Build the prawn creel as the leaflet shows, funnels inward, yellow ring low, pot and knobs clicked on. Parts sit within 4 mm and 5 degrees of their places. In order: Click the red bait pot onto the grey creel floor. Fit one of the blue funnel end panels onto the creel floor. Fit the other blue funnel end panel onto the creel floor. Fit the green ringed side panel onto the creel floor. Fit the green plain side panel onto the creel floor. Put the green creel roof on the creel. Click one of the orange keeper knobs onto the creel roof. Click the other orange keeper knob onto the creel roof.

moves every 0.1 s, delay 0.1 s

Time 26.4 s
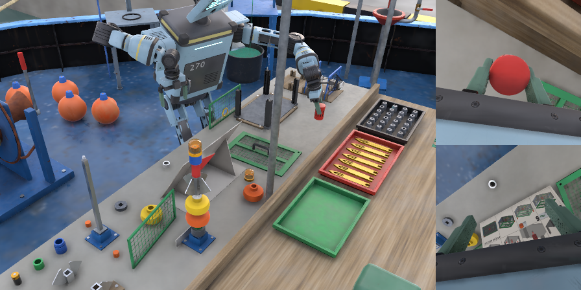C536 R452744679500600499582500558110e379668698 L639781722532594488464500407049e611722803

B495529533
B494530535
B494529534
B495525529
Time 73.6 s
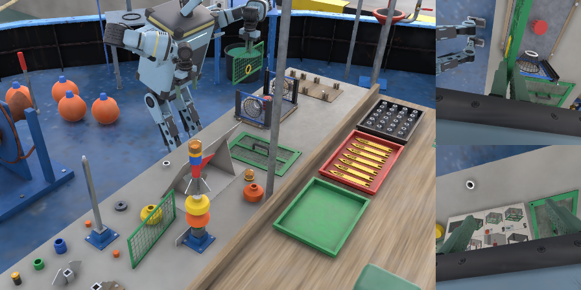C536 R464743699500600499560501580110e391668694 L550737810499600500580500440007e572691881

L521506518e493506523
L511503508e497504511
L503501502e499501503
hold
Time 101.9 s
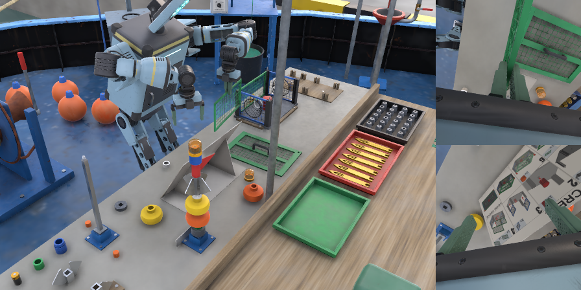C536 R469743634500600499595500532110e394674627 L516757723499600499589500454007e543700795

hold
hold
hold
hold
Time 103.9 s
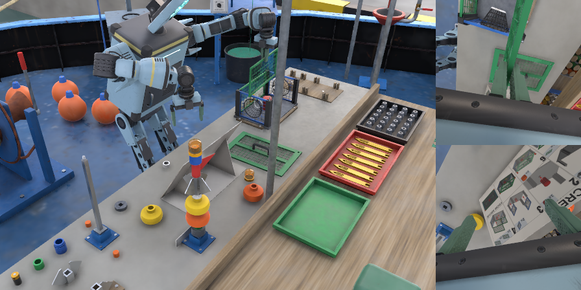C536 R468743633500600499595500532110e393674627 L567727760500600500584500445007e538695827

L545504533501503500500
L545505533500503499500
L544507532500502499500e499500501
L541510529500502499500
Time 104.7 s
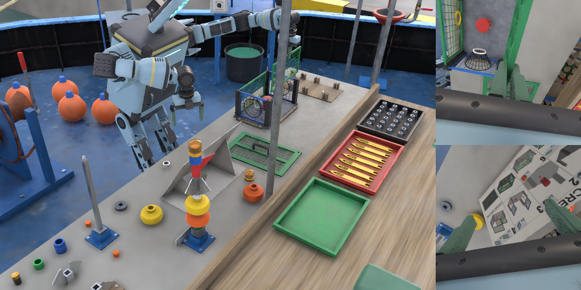C536 R468743633500600499595500532110e393674627 L598735783500600500580500440007e538698828

L500505500
hold
L500500499
L500500500
L500506501499500501500
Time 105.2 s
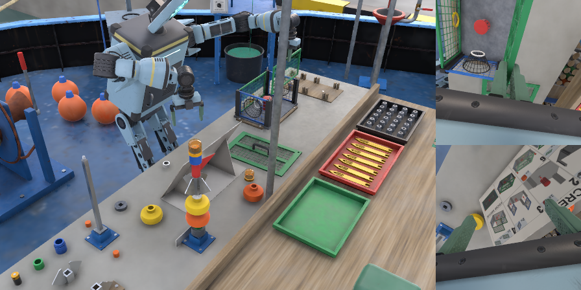C536 R468743633500600499595500532110e393674627 L599738784500600501580500440007e539700828

L500513502498500501500
L500516503497500502500
L500515503
L500512502499500501500
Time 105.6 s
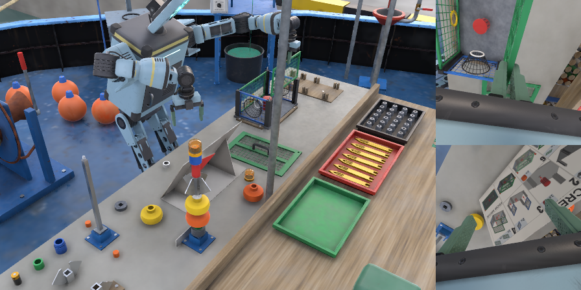C536 R468743633500600499595500532110e393674627 L599743784499600498580500440007e538702830

L500508501
L501505502
L502503502
L500503500501500499500
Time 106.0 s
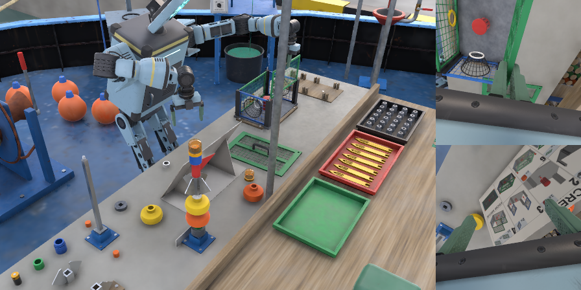C536 R468743633500600499595500532110e393674627 L599747785498600497580500440007e538704830

L498503497502500498500
L498501498502500498500
L499500499
hold
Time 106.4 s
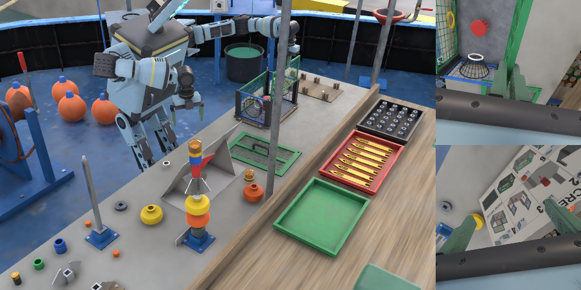C536 R468743633500600499595500532110e393674627 L599748785500600499580500440007e538704831

hold
L500511500
L499524499
L499536500e501509502
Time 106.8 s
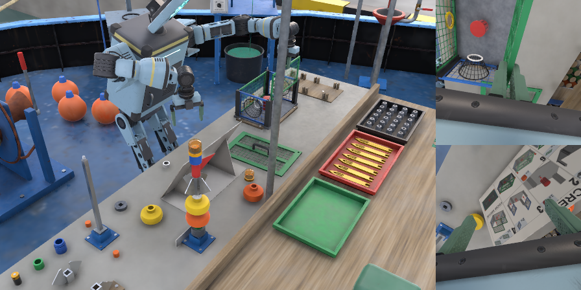C536 R468743633500600499595500532110e393674627 L599752785500600499580500440007e538705831

L500542500e501510501
L500545500
L499545499
L499545500
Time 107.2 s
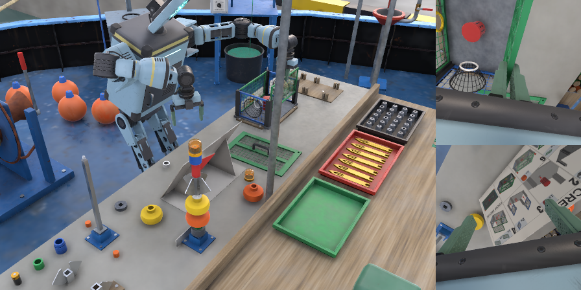C536 R468743633500600499595500532110e393674627 L599770784500600499580500440007e538710832

L500543500
L500535500
L500525500
L500513500
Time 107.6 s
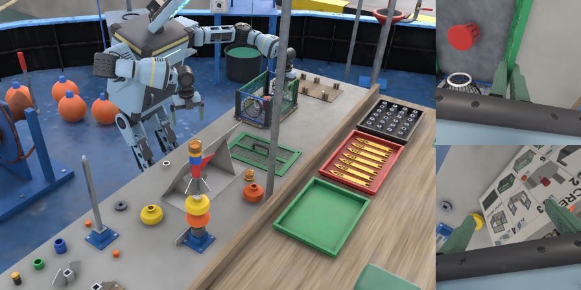C536 R468743633500600499595500532110e393674627 L599787784500600500580500440007e538717830

hold
hold
hold
L500501500500500500517
L500500500
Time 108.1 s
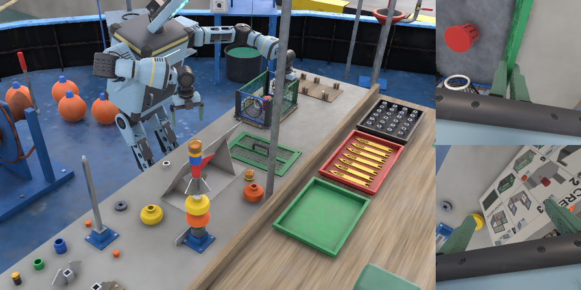C536 R468743633500600499595500532110e393674627 L599788784500600499580499440007e539718830

hold
hold
hold
hold
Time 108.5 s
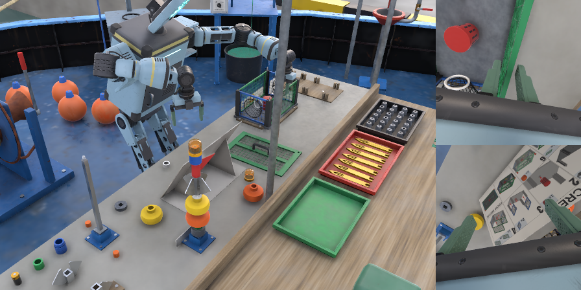C536 R468743633500600499595500532110e393674627 L599788784500600499580499440024e538718830

hold
hold
L500489500
L500477500e500488503
L500466500
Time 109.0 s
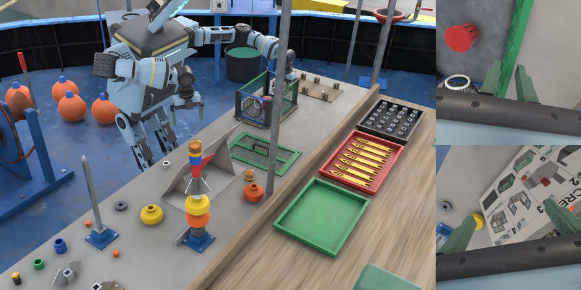C536 R468744633500600499595500532110e393674627 L599787784500600499580499440024e538717830

L500461500
L500465500
L500476500
L500488500
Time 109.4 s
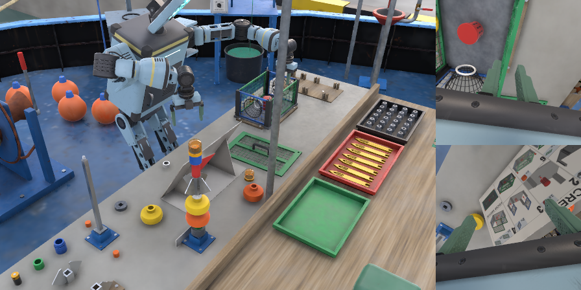C536 R468743633500600499595500532110e393674627 L599772784500600499580499440024e538712832

hold
hold
hold
B498498500
B494492500
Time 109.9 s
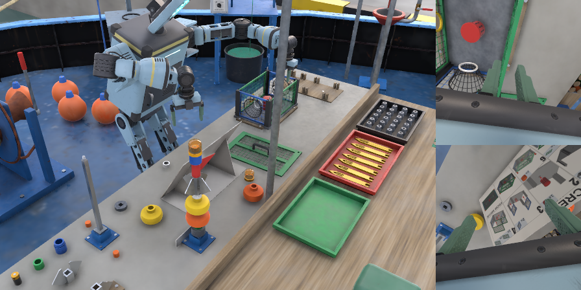C536 R468743633500600499595500532110e393674627 L599769785500600499580499440024e538711832

B488483500
B483475500
B480471500
B480471500
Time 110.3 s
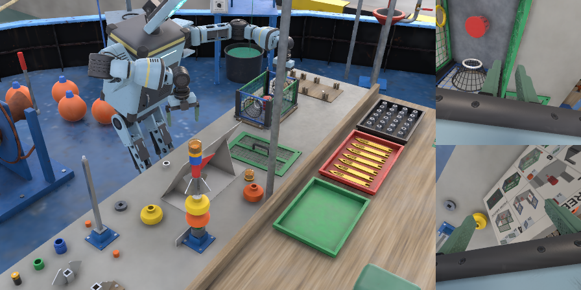C536 R461743631500600499595500532110e386674625 L592769782500600499580500440024e531711830

B481474500
B485480500
B491488500
B498495500
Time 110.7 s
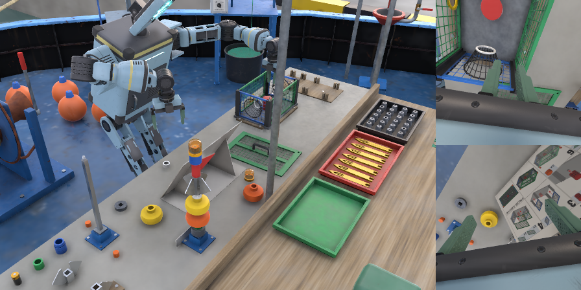C536 R447743627501600500595500532110e373674620 L578769778500600499580499440024e517711826

B503496500
B506493500
B509487500
B511481500
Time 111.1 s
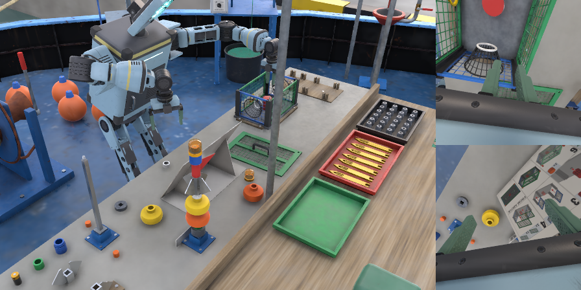C536 R447743625500600499595500532110e371674618 L577769776500600499580499440024e516711823

B513476500
B515472500
B518469500
B520467500
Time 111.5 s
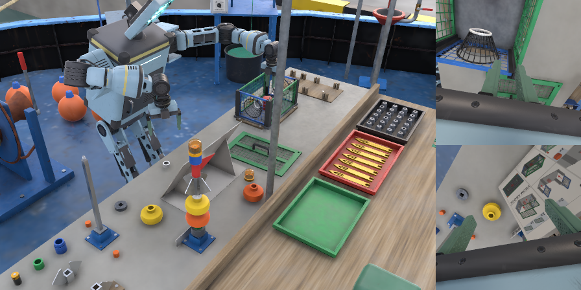C536 R445743614500600499595500532110e370674607 L576769765500600499580499440024e515711812

B521465500
B521464500
B521463501
B522463501
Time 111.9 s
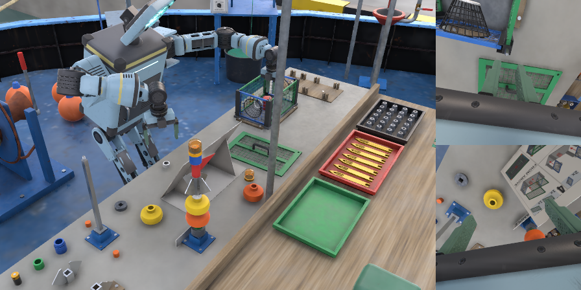C536 R443743596500600499595500532110e368674590 L574769747500600499580499440024e513711795

B521464500
B520466500
B519468500
B517471500
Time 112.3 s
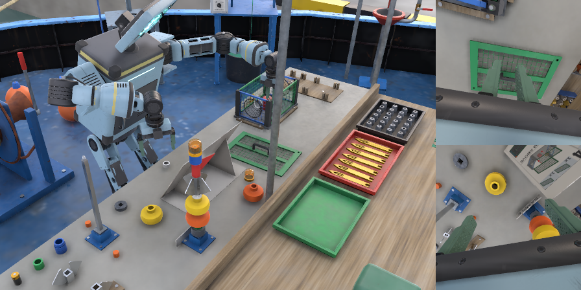C536 R441744578500600500595500532110e366674572 L572769729500600499580500440024e511711777

B515475500
B513479501
B510483501
B507488500
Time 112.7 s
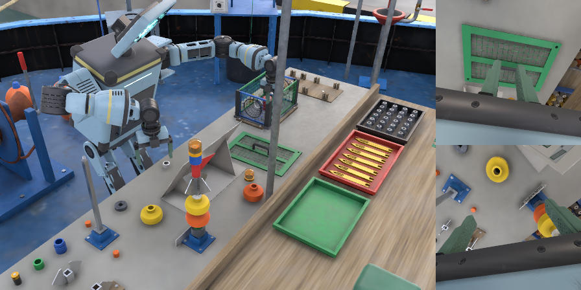C536 R440744565500600500595500532110e365674559 L570769716500600499580499440024e510711764

B504493499
hold
hold
hold
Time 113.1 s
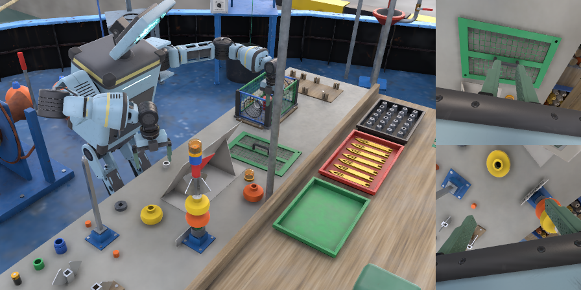C536 R439744561500600500595500532110e365674555 L570769712500600499580499440024e509711760

hold
hold
L499503498500496500500
L497507497500492500503
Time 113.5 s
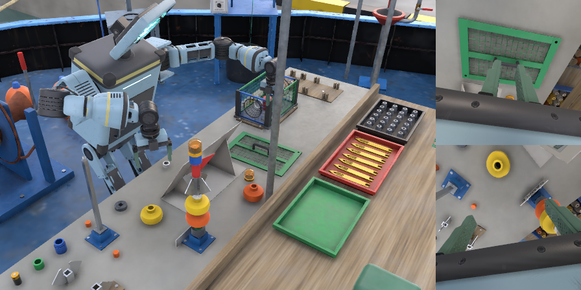C536 R439743561500600499595500532110e365674555 L570769713500600499580499440024e509711760

L495511495500488500500
L494514494500484500500
L494516493500482500500
L494515492500482500500
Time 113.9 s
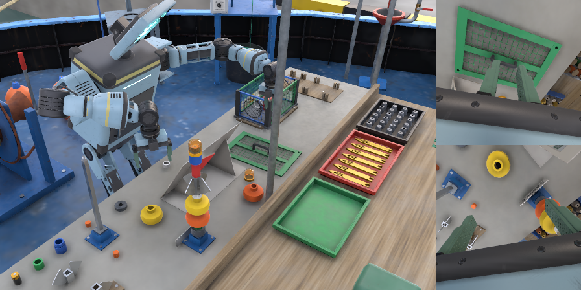C536 R439743561500600499595500532110e365674555 L568773711500600499589500455027e509712760

L494515493500482500500
L493515493500482500503
L493516493500482500500
L494516493500482500500
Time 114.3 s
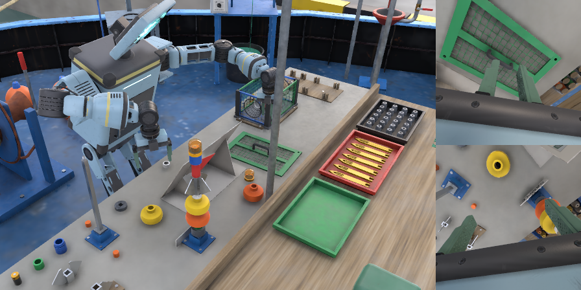C536 R439743561500600499595500532110e365674555 L565780707500600500598500481030e509715760

L494516493500482500500e501502497
L493515492500482500500
L493514492500482500500
L493516493500482500504
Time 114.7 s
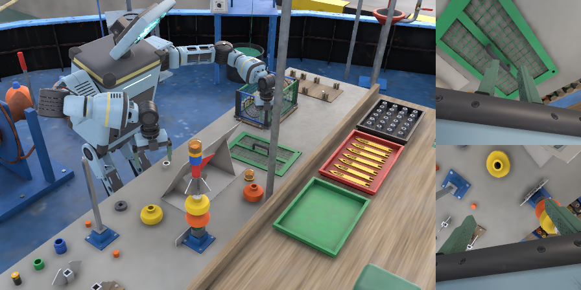C536 R439743561500600499595500532110e365674555 L563786704500600500600500508030e510716758

L494516493500482500500
L494516493500482500500
L494515493500482500500
L493515493500482500500
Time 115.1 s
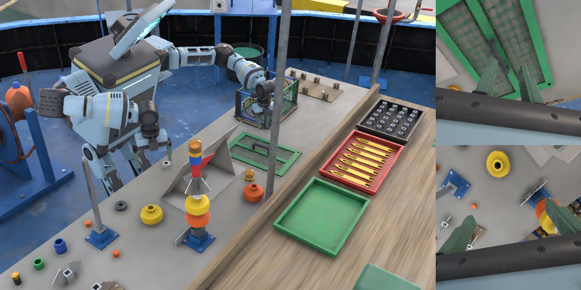C536 R439743561500600499595500532110e365674555 L560793702500600500595500532034e510719757

L493515492500482500500
L493516492500482500504
L494516493500482500500e501503495
L494515494500482500500
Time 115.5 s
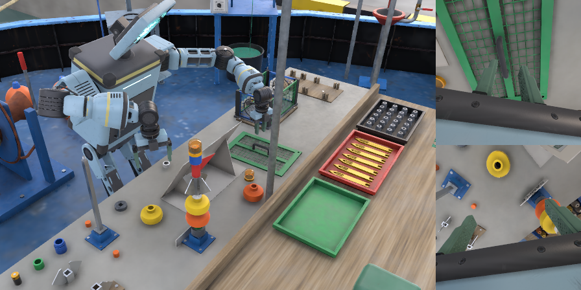C536 R439743561500600499595500532110e365674555 L557800698500600500581500559038e510722755

L494514493499483500500
L494514493500484500500
L496511495500487500500
L497508496500491500500
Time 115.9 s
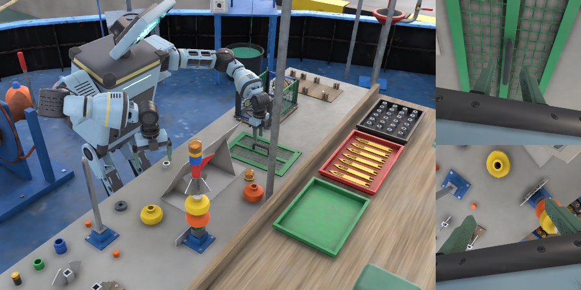C536 R439743561500600499595500532110e365674555 L554806696500600500565500576038e511724752

hold
L499501499500499500500
hold
hold
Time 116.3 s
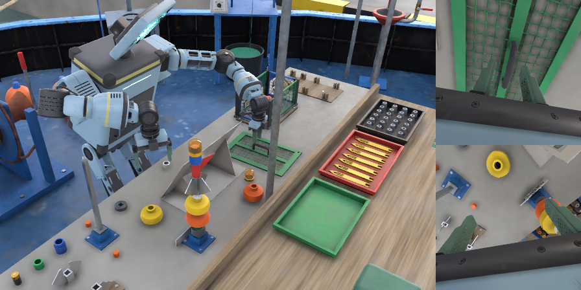C536 R439743561500600499595500532110e365674555 L553809694500600500556500583038e511725751

L510506497499500500500
L519513494
L517523495
L509530497
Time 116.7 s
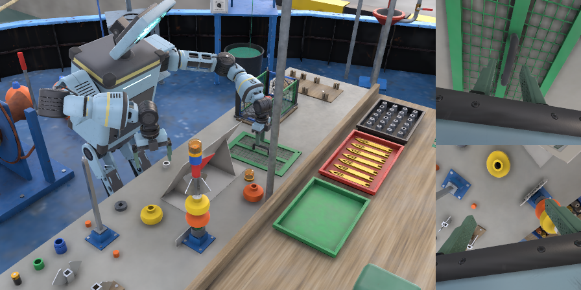C536 R439743561500600499595500532110e365674555 L558812692500600499556501583038e511727748

L503530499
L501524500
L500513500e500504494
L500505500
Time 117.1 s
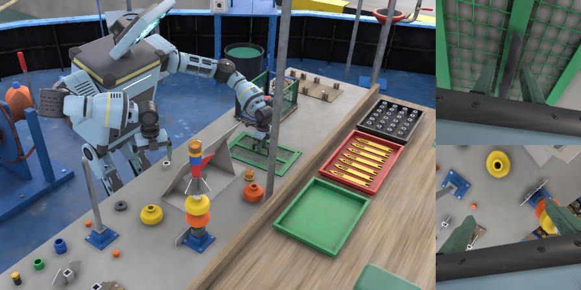C536 R439743561500600499595500532110e365674555 L560824692500600500556501583038e511734741

hold
L500500500500500500462
hold
hold
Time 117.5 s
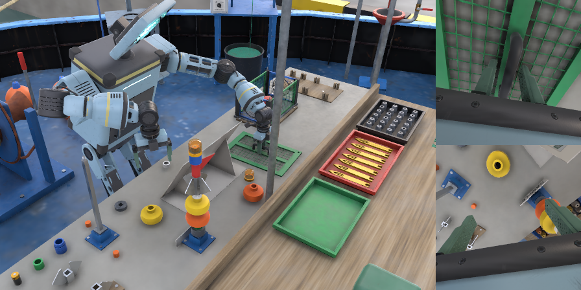C536 R439743561500600499595500532110e365674555 L560824692500600499556501583028e511734740

hold
hold
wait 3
L500487500
L500473500
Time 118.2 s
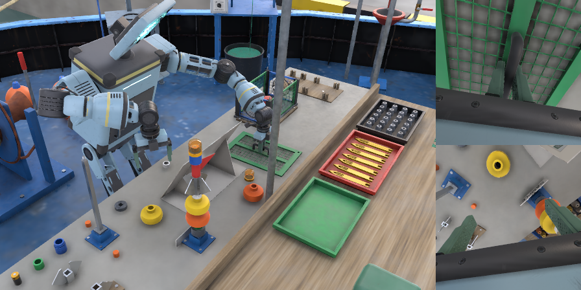C536 R439743561500600499595500532110e365674555 L560824692500600499556501583013e511734740

L501457500
L499449501
L500443500e501473515
L500443500e501473512
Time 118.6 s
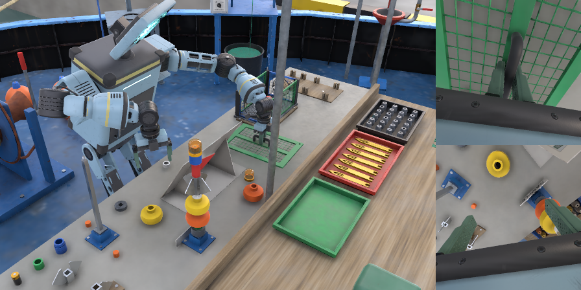C536 R439743561500600499595500532110e365674555 L560808692500600499556500583013e512726747

L500443500e500476511
L500444500e499479509
L501444500e499479506
L501447500e499480504
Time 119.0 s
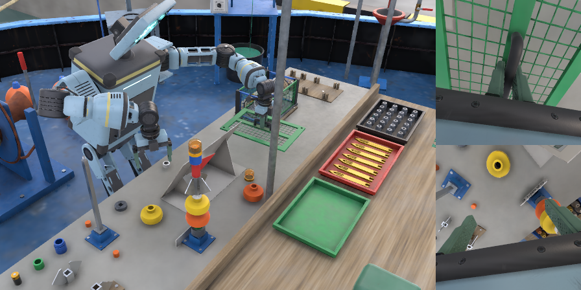C536 R439744561500600499595500532110e365674555 L560784692500600499556501583013e512716751

L500459500
L500471499
L500484500
hold
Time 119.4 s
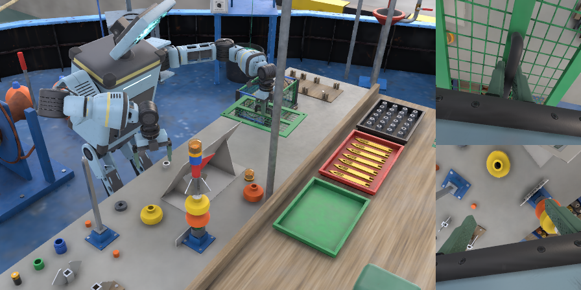C536 R439743561500600499595500532110e365674555 L560766692500600499556501583013e512709753

hold
hold
B499502500
B496507500
B491514500
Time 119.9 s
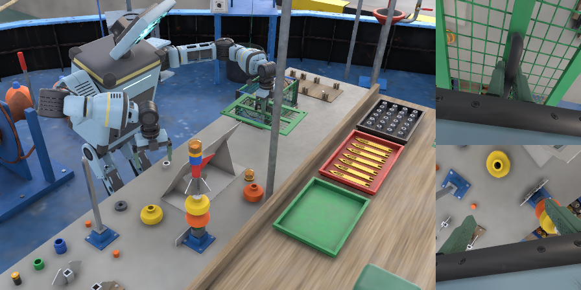C536 R439744561500600500595500532110e365674555 L560764692500600499556501583013e512709753

B487521499
B484527499
B482531499
B480533499
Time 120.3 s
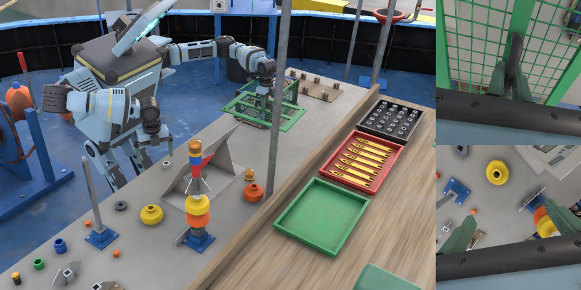C536 R440743571500600500595500532110e365674565 L561764702500600499557501582013e513709762

B480533499
B481532499
B483529499
B486524499
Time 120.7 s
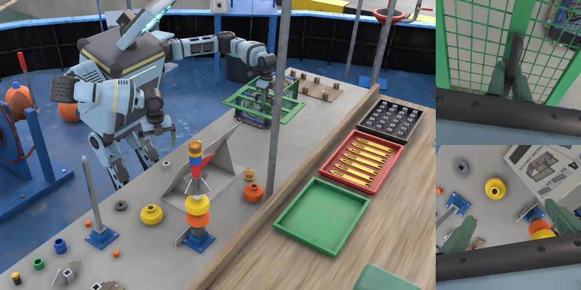C536 R441743587500600499595500532110e367674581 L562764718500600499557501582013e515709778

B489518499
B493511499
hold
hold
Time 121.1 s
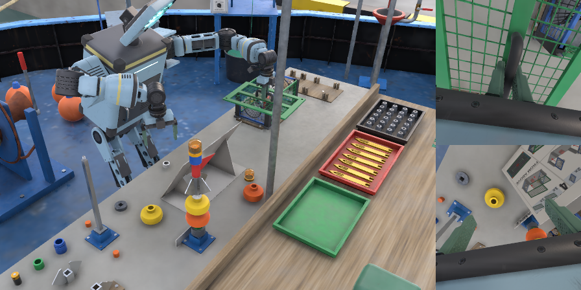C536 R442743597500600499595500532110e367674591 L563764727500600499557501582013e516709788

hold
hold
hold
L500499501
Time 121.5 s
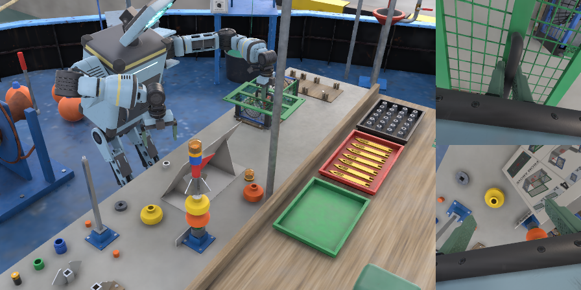C536 R442744596500600500595500532110e367674591 L563764726500600499557501582013e516709787

hold
hold
L501498507500496500500
L503497515500491500500
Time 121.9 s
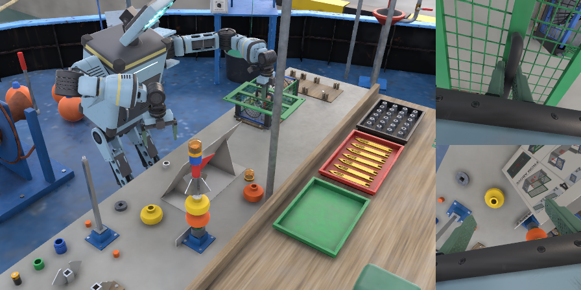C536 R442743597500600499595500532110e367674591 L563764727500600499557501582013e516709788

L504496523500487500500
L505495528500484500500
L506495531500482500500
L506496531500481500500
